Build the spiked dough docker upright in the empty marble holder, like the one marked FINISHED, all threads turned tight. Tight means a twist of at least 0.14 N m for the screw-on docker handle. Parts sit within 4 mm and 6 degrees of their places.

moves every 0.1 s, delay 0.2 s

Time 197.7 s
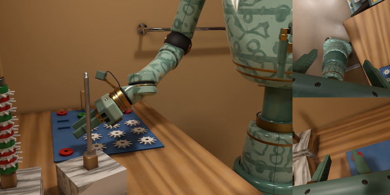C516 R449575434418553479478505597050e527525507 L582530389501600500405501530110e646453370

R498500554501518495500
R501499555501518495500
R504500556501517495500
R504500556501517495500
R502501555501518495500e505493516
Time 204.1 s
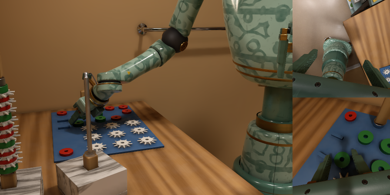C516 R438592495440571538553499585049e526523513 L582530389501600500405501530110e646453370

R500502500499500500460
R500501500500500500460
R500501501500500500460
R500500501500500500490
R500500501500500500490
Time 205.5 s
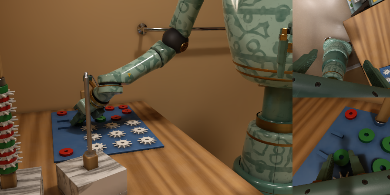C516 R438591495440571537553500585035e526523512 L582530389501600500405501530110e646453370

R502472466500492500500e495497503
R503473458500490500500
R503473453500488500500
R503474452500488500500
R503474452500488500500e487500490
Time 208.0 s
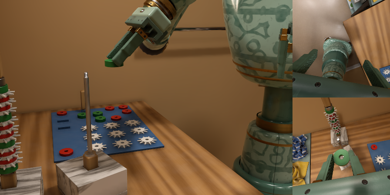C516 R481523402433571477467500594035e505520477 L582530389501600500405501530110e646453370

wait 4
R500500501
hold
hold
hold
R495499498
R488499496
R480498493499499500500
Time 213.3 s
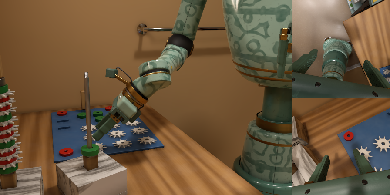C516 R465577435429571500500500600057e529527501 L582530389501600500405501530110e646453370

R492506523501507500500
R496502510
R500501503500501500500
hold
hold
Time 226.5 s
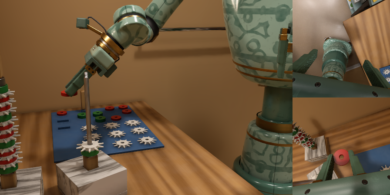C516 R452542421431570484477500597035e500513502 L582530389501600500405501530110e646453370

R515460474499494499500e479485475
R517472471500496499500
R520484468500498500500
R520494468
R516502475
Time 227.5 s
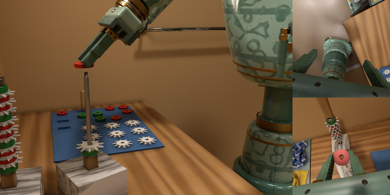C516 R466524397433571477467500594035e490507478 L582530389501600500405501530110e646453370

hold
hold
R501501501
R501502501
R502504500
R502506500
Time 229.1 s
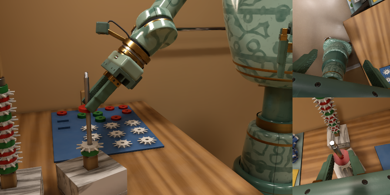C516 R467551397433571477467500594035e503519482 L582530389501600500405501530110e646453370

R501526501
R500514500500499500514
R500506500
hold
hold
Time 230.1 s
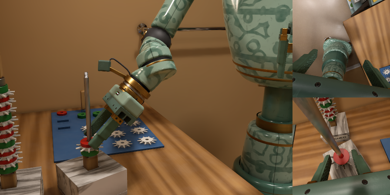C516 R467566397433571476466500594049e508522483 L582530389501600500405501530110e646453370

R505498502
R511497505
R518496511500501500500
R523496517500502500508
R520501526500504500500e504501520
R512507535500507500500e504499525
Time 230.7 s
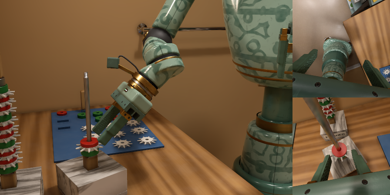C516 R475565402433571477467500594056e510523487 L582530389501600500405501530110e646453370

R505512542500509500500e505498529
R502515547500510500500e506497532
R501516548500510500500e506496532
R500515548500510500500
R500516548501510500500
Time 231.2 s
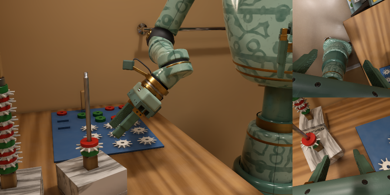C516 R479570422431571486480501598057e512522499 L582530389501600500405501530110e646453370

R501516547501510501500
R502515546501510501500e507492525
R501513542500509500500
R500510531500506500500
R501507520501504500500
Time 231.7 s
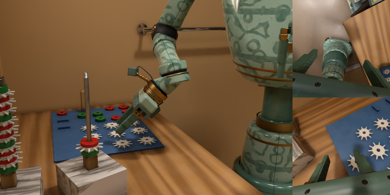C516 R479579447429571499499500600057e517518515 L582530389501600500405501530110e646453370

R501503510
R500500503500501500500
hold
hold
R501505499500499500500
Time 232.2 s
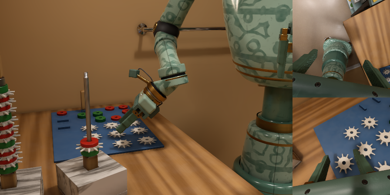C516 R479581455429571503504500600057e518516521 L582530389501600500405501530110e646453370

R501511499
R501516499500498500500
R501519499
R501519500500499500500
R501516500
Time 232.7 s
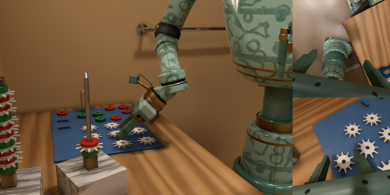C516 R479588454429571501502500600057e520518519 L582530389501600500405501530110e646453370

R501511500
R501507500
hold
hold
R500500501500500500460
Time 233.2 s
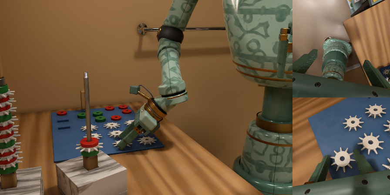C516 R480594454429571501501500600057e522520517 L582530389501600500405501530110e646453370

R500500501500500500460
R500500500500500500460
R500502501501500500490
R500502500500500500490
R500502500500500500490
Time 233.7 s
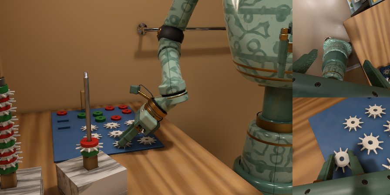C516 R480593454429570501501500600033e522520517 L582530389501600500405501530110e646453370

hold
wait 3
R500496500e494497501
R499488498500499499500e492496503
R497476492500498499500e491494504
R497466487500497500500e489494503
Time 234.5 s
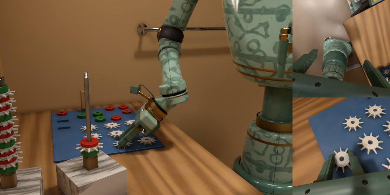C516 R480592454429570501501500600033e520519518 L582530389501600500405501530110e646453370

R496460481500496500500e485494500
R494458477500494500500e482494496
R493457474500493500500e481494492
R494456473500493501500e481494489
R494456473500493500500e480494486
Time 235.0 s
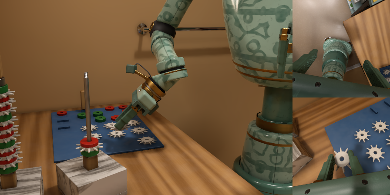C516 R478575446430571496494500600033e514516518 L582530389501600500405501530110e646453370

R494456474500494500500e478494484
R494457474500494500500e477493482
R494457473500493500500e477492480
R494457474500493500500e477490478
R494457474500493500500e476488476
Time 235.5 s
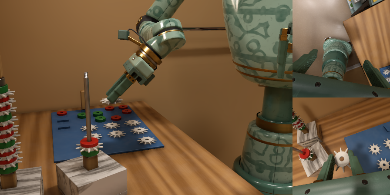C516 R475550431431571487481500598033e502512510 L582530389501600500405501530110e646453370

R494458473500493500500e477487473
R494461472500494500500e480488471
R494469468500495500500e486493467
R493480465499497500500e493498466
R493490465499498500500
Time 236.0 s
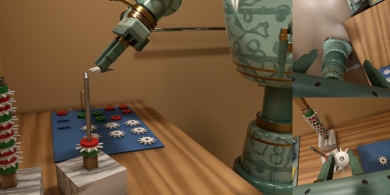C516 R471526415433571478468499595033e488505492 L582530389501600500405501530110e646453370

R493497466
R495503475
R497506485
R499507494
R500505498
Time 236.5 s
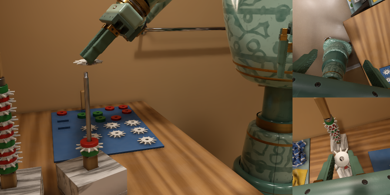C516 R467522399434571477466500594033e489507479 L582530389501600500405501530110e646453370

hold
hold
hold
R500500500
R500501499
R500503499
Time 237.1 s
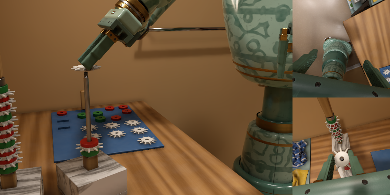C516 R467525397434571476466500594033e491509478 L582530389501600500405501530110e646453370

R500507499
R500512500
R500517501e506507504
R500527501e511510506
R501539500e518515507
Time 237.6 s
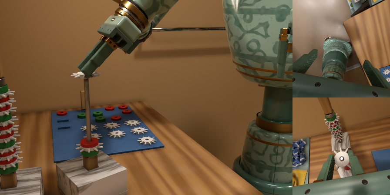C516 R466529397434571476466500594033e493511478 L582530389501600500405501530110e646453370

R501544500e521516507
R501546501e521515507
R501546501e519513505
R501543501
R501531501
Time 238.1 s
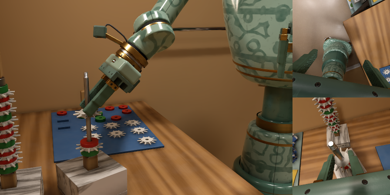C516 R466551397434571477466500594033e502518481 L582530389501600500405501530110e646453370

R501519500500500500524
R501508500
hold
hold
hold
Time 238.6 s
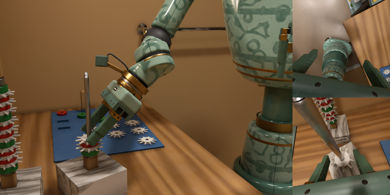C516 R466564397434571476466500594057e508522482 L582530389501600500405501530110e646453370

hold
hold
hold
R499499501
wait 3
R506498502
R513496506
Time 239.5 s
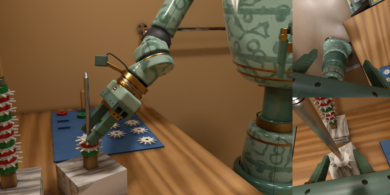C516 R466563397434571476466500594057e508521482 L582530389501600500405501530110e646453370

R519494513
R520493522500500500492e499499521
R509493533e494494532
R495495543e491489541
R486497549500501500500e489483547
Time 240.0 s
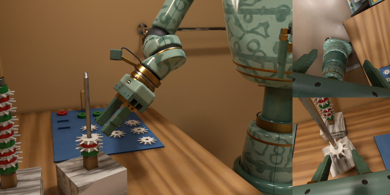C516 R474560406434571476466500594049e508521492 L582530389501600500405501530110e646453370

R482497552500502500500
R481498553500504500500
R482501552501507501500
R486505553501511501500
R491509554500515500500e512489530
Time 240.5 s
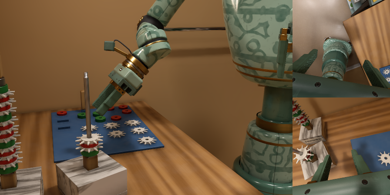C516 R466560434433571480471500596049e505510517 L582530389501600500405501530110e646453370

R496512556500518500500e517492527
R500514557501519501500e521495524
R503515557501519501500e524496522
R504515556501519501500e525497520
R508516554501518500500e526498517
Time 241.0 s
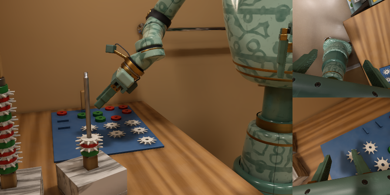C516 R464566464430571501502500600049e515506532 L582530389501600500405501530110e646453370

R512517552500519500500e526499514
R513517549500519501500e525499511
R514518548501518500500e524499509
R512517548501518500500e522499508
R509516546500517500500e518499506
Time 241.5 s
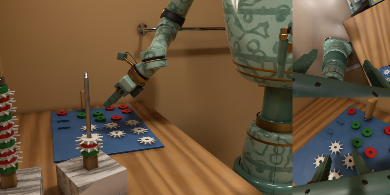C516 R470576492434571525536500593049e529505540 L582530389501600500405501530110e646453370

R506513535500512500500e513499504
R503508523501508500500e507499502
R502503511
hold
R500500500
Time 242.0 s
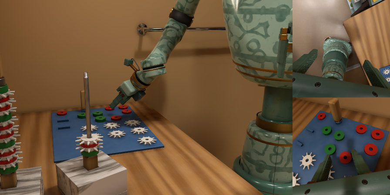C516 R473581509441571538554500584049e535504542 L582530389501600500405501530110e646453370

hold
R499500500
R497503503
R495508506
R495515506499500500500
R496520504
R498520502
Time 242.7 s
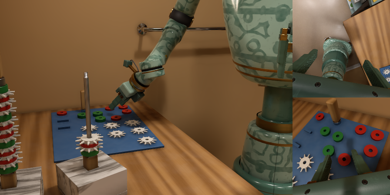C516 R471584510440571538554500584049e535505541 L582530389501600500405501530110e646453370

R500517501
R500512500
R500508499
hold
hold
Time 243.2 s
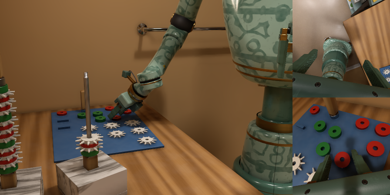C516 R470593511440571538554500584049e536509537 L582530389501600500405501530110e646453370

R501500500500500500460
R500500501500500500460
R500500500500500500463e497499501
hold
R500500500
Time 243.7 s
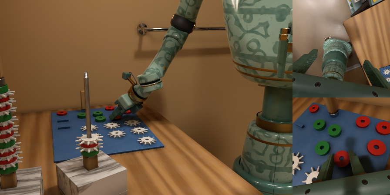C516 R470594511441571538554500584035e535509537 L582530389501600500405501530110e646453370

hold
hold
R500494499
R500488497
R499479489500497500500
R499472479500494500500
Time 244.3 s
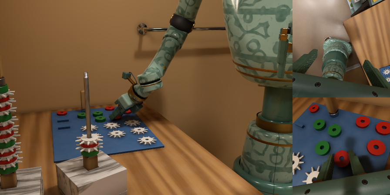C516 R470592511441571538554500584035e535508538 L582530389501600500405501530110e646453370

R498469468500492501500e488493503
R498469461500490501500e484496499
R497470456500488500500e483499496
R497470456500487500500e482501494
R498470456500488500500e480502492
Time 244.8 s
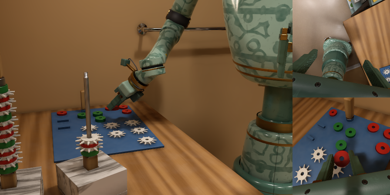C516 R469577495435571529542501591035e529505539 L582530389501600500405501530110e646453370

R498470456500488500500e478502489
R498470455500488500500e477502486
R498469455500488500500e476503483
R498470456500488500500e475503481
R499470455500488500500e474503480
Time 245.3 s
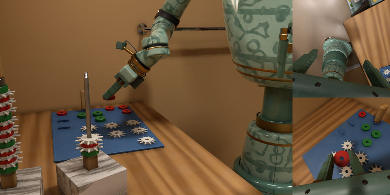C516 R468560470430570513519500598035e516506532 L582530389501600500405501530110e646453370

R499469455499487500500e473501476
R499470455499487500500e472499474
R499470455500488500500
R499469455500488499500
R500470455500488499500
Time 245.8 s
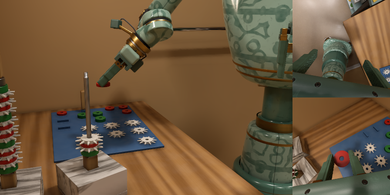C516 R468543446429570497496500600035e501507518 L582530389501600500405501530110e646453370

R500470455499487500500e477495466
R500470456499488500500
R500472456499489500500
R500479456500491500500
R500486456500494500500
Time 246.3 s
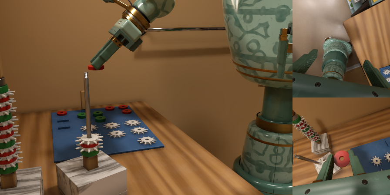C516 R467527421431570482474500597035e489505498 L582530389501600500405501530110e646453370

R500493459499497500500e501504462
R500499464e504505467
R501503474
R501506484
R501507493
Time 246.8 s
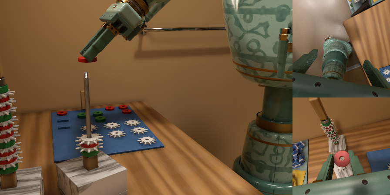C516 R466522400433570477467499594035e489507479 L582530389501600500405501530110e646453370

R500505498
hold
hold
hold
R501501500
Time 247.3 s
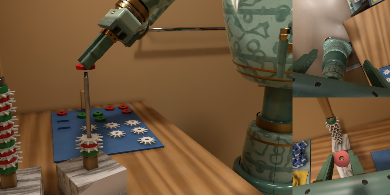C516 R466524397433570477467500594035e491508477 L582530389501600500405501530110e646453370

hold
R500504500
R500507500
R501511500
R501515500
R500525500
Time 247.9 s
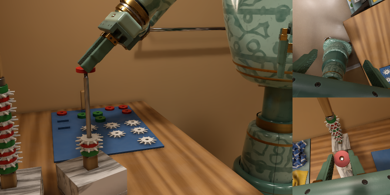C516 R466527397433570477467500594035e493510478 L582530389501600500405501530110e646453370

R500536501e516514509
R501542501e518514509
R501545500e519514507
R501545500
R501541501
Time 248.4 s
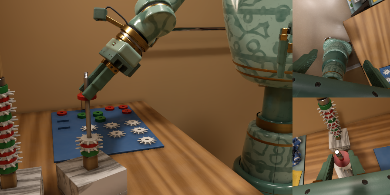C516 R466542397433570477467500594035e499516481 L582530389501600500405501530110e646453370

R501530501
R501518501500499500514
R501508501
hold
hold
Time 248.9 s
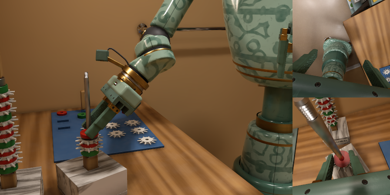C516 R466561397433570476467500594048e507521482 L582530389501600500405501530110e646453370

hold
hold
R505498502
R511496504
R519495510500501500500
R525496516500502500508e504502513
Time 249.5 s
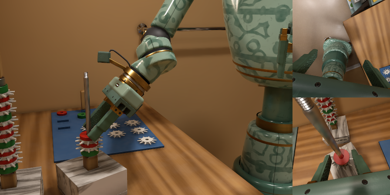C516 R468561397433570476466500594049e508521483 L582530389501600500405501530110e646453370

R525501525500504500500e505502518
R522507534500507500500e508502524
R518513540500508500500
R516516543500509500500
R515516545500510500500
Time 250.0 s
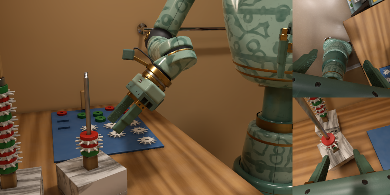C516 R481563412431570482475500597057e512523494 L582530389501600500405501530110e646453370

R515516545501510500500e511498529
R514516545501509500500e510495529
R514516544500507500500e511494530
R515516543500505500500e510492530
R515516542e508489530
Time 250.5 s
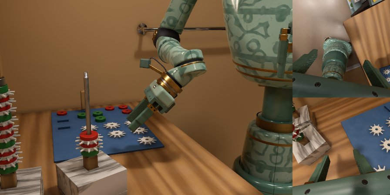C516 R490572437430571493491501600057e519521511 L582530389501600500405501530110e646453370

R514516540e506487528
R513515537e505487525
R510512528
R506508519
R503503509
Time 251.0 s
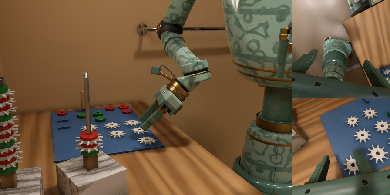C516 R497580456430571494492501600057e522516524 L582530389501600500405501530110e646453370

R501500502
R500500500500501500500
R500500500
R500500500
R501504501
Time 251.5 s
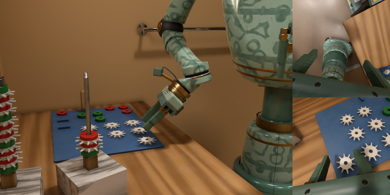C516 R498582459429571495493501600057e523514527 L582530389501600500405501530110e646453370

R502510502
R502516502501500500500
R502519502
R501519502
R501516501
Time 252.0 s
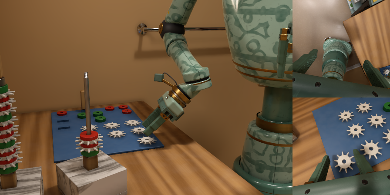C516 R498588460429571496493500600057e525516525 L582530389501600500405501530110e646453370

R500511500
R500507500
hold
hold
R500500500500500500460
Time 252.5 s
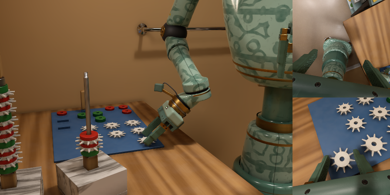C516 R498594460429571496493500600057e526517523 L582530389501600500405501530110e646453370

R500500500500500500460
R500500500500500500460
R500501501500500500490
R500501501500500500490
R500501501500500500490
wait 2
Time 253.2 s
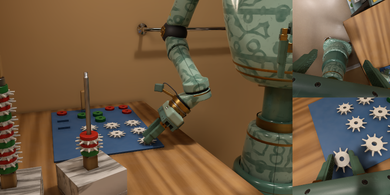C516 R498594460429570495493500600035e526517523 L582530389501600500405501530110e646453370

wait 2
R500495500
R499487498
R495474491500498500500e489494503
R491465484500497500500e485494500
R488461477500497500500e485496496
R486458472500496500500e484499492
